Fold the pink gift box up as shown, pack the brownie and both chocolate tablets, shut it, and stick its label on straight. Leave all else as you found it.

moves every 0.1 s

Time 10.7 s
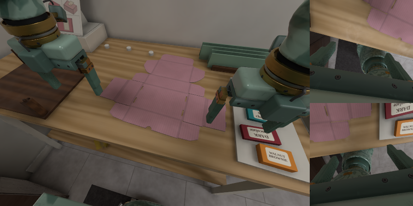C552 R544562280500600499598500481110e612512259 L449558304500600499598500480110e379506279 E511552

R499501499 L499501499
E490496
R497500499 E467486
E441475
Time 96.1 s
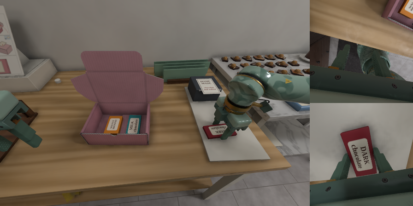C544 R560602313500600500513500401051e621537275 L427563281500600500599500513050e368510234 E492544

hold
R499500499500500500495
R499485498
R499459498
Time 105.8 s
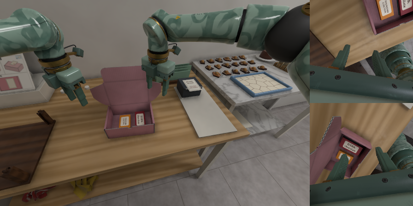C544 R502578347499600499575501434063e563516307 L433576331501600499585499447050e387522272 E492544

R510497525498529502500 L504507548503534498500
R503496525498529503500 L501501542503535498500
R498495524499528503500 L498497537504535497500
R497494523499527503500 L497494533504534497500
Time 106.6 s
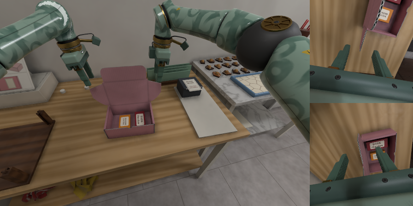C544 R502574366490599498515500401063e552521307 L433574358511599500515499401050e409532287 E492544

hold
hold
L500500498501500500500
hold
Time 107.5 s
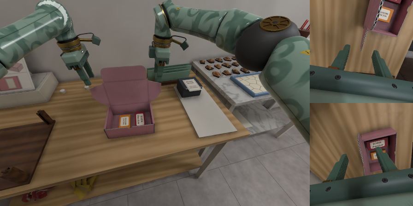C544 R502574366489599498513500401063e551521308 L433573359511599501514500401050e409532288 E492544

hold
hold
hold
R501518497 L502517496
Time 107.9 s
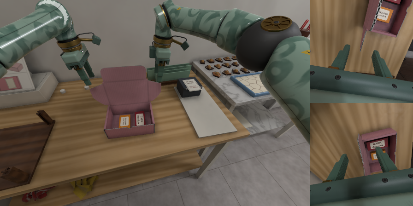C544 R502574366489599498513500401063e552521308 L433573358510599501514500401050e409532288 E492544

R501534496 L504533494
R502536497 L504536495
R501527498 L503527497
R501514497 L501514497
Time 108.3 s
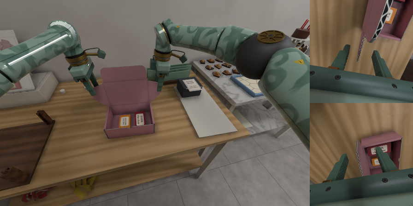C544 R503587365489599498513500401063e555528309 L435586357510599501514500401050e406539286 E492544

hold
L500500497
hold
hold
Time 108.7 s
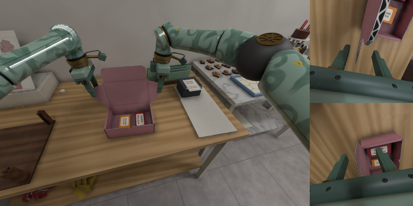C544 R503588365489599498513500401063e555528310 L435587357511599502514500401050e405540287 E492544

hold
hold
R500500498501500500460 L500500498500501500460
R500500498501500500460 L500500499500501500460
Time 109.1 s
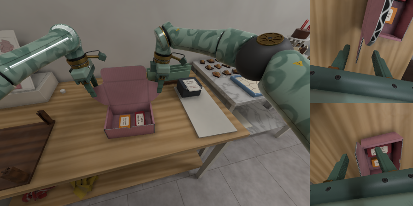C544 R503588365489599499513500401046e555528309 L435587356511599501513500401049e405540287 E492544

R501501499500500500460 L501501499500500500460
R501501499500500500477 L500501499500500500482
hold
R500500498
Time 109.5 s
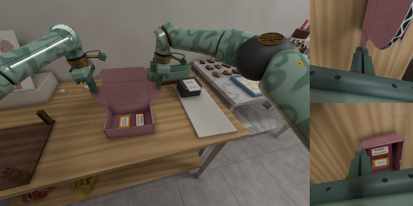C544 R503588365489599499513500401002e556528309 L435587357511599501513500401002e406540287 E492544

R500500496500506500500 L501500496500493500500
R500500492500517500500 L502500492500482500500
R499500488500528500500 L504500488500472500500
R498500485500536500500 L506500486500464500500
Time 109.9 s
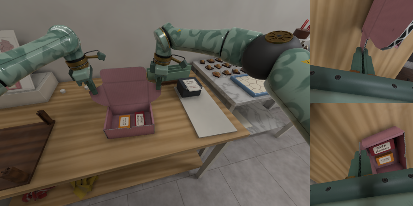C544 R503588363489599502489500401002e560527309 L435587354510599504537500407002e401539284 E492544

R496500483500541500500 L509500486500459500500e490487493
R494500484500543500500 L512500487500458500500
R491500486499543500500 L514500488500457499500
R488500487499543500500 L515501491500456499500
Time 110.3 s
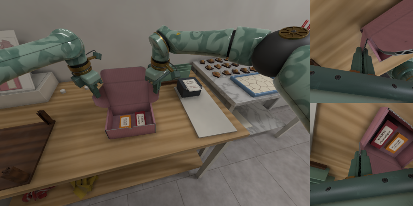C544 R501588357492599507438501421002e563526309 L439587349506599509580501440002e397534282 E492544

R487500489499543500500 L515500494500457499500
R486500491499542500500 L516500496500459499500
R487501492501538501500 L515501497502462499500
R490502493504532502500 L513502496505469500500
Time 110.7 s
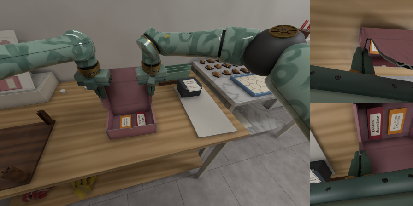C544 R494588353498599511402500480002e558525309 L446587347499599511600500506002e401529283 E492544

R494504491509522502500 L509504493510479500500
R498507487515511503500 L505507489516489501500
R501510484519504503500 L503510485520496502500
R502512484520501503500 L503512484520499503500e484499489
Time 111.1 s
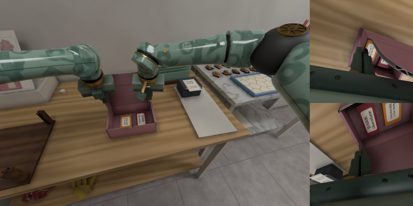C544 R493591348497594533400497500002e562524309 L449590343494595532596497526002e396527280 E492544

R502512486518501502500 L502513486519500503500e488503492
R502512489517501502500 L502513489517500502500
R501509492512500501500 L501510492512500501500
R500504495505500501500 L501505496505500501500
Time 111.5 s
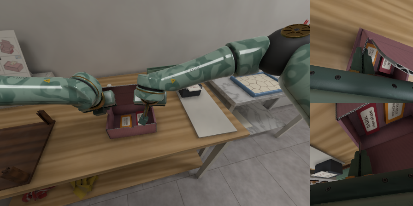C544 R494596344494583555400494499002e565525309 L450594338491583555597493525002e391529277 E492544

hold
hold
hold
R500500499500500499533
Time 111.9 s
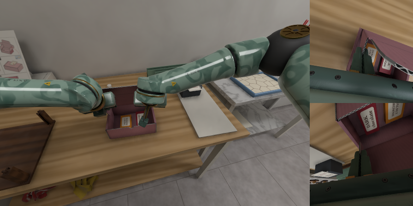C544 R493596343494583556400493499002e565525309 L450595338491583555597494525002e391529277 E492544

hold
R500500499
hold
R503489494498500502500
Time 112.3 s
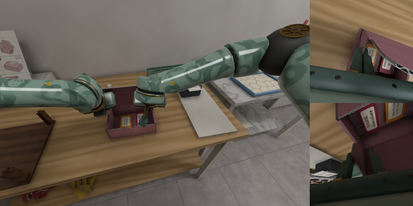C544 R493596343495583556400494499035e564524309 L450595338491583555597494525002e391529277 E492544

R509469484495501505500
R521466484489503513500
R533480494479504523500
R533493502472505530500
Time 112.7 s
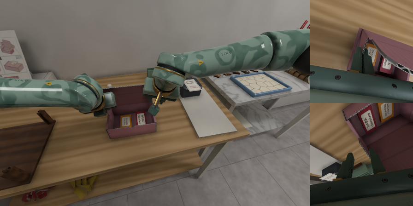C544 R502584339479589541403475506035e585524305 L450595338491583555597494525002e392529278 E492544

R522496504470506532500
R508495503471506532500
R499493502471507532500
R496492502471507532500
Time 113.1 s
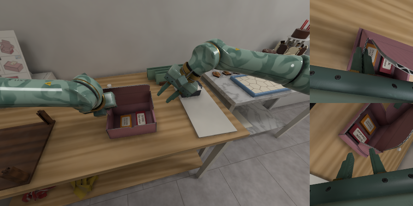C544 R507581340439579506427441534035e602541298 L450595338491583555597494525002e392529277 E492544

R494491503471506532500
R492490503471506532500
R491490503471506532500
R487489503471506532500
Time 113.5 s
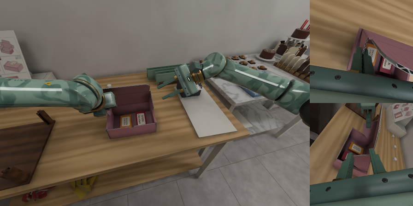C544 R504577342412546488457435563035e603557295 L449595338490583555597494525002e392529277 E492544

R481488503471506533500
R474491501477505526500
R467497497488502513500
R471500495496501504500
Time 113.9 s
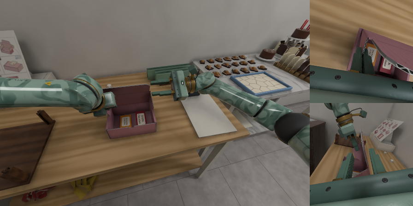C544 R495573343401502487487452587035e595572294 L449595338490583555597494525002e391529277 E492544

R485501496
R496501498500500500500
hold
hold
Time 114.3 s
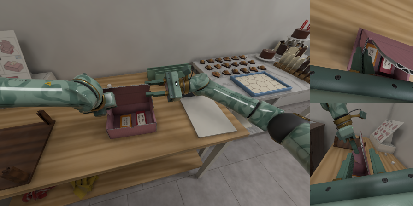C544 R490572343401500487488453587035e593573295 L450595338490583555597494525002e392529277 E492544

hold
hold
R499501500
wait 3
R500501499500500500465
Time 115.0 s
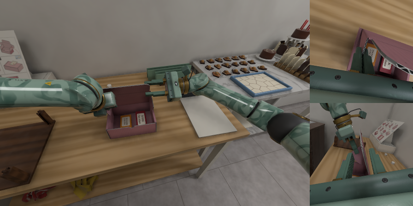C544 R489573343401500487488453587035e592573296 L450595338490583555597494525002e392529278 E492544

hold
hold
hold
hold
hold
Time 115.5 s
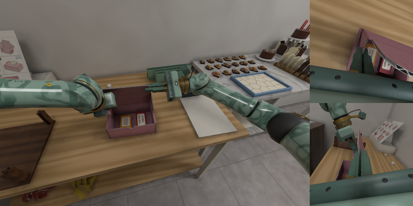C544 R489572343401500487488452587002e592572296 L450595338491583556597494525002e391529277 E492544

L500500499499500499540
L500500499499500499540
L500501499500500500540
L500501499500500500526
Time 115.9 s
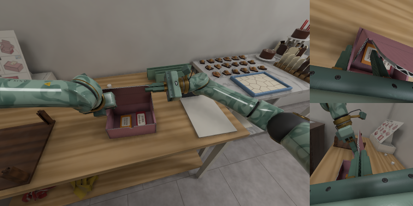C544 R489572343401500487488452587002e592572296 L450595338491583556597493525049e391530277 E492544

hold
hold
R501504497505500501500 L499489493499502501500
R501506493515500502500 L497470483496508503500
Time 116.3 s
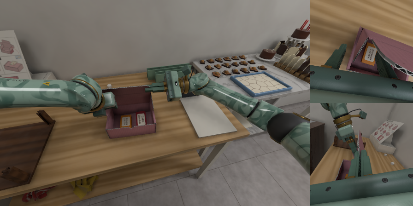C544 R489572343401500487488452587002e593573295 L450595338492583555597494525066e391528277 E492544

R502511487527500504500 L491463478491518506500
R503515484537500505500 L483471480486529511500
R503520482544499506500 L479480485483536513500
R502523483548499506500 L479486489481539513500
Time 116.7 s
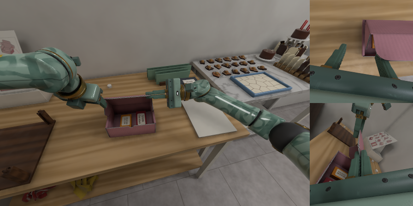C544 R490577337401500488494414550003e595579291 L443580330498591541598509485066e383521268 E492544

R502526483550499506500 L483489493482540512500
R502526485551499507500 L489491495484540511500
R502525489550499507500 L497495497485541509500
R501525493549499506500 L506498501486542507500
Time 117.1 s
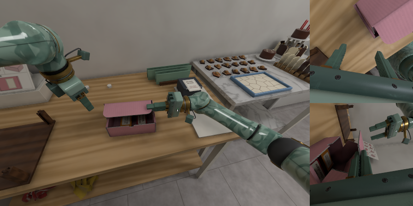C544 R491588331401500487503402478002e594588284 L438576328501598517569512428066e384521269 E492544

R500524496546500506500 L519501504489541506500
R500523498544500506500 L533502506492538505500
R500519500540500506500 L546501506496529504500
R500514501535500505500 L553500504502515503500
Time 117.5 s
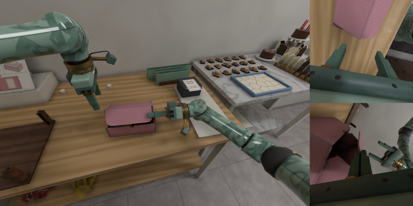C544 R491597330401500487510431428002e590594280 L449576330500600505524504403066e397522279 E492544

R500508499516500502500 L556499502506506502500
R501500494489500499500 L557499502508502501500
R501495490469500496500 L554507502507501500500
R501491490460500495500 L548520502506501500500
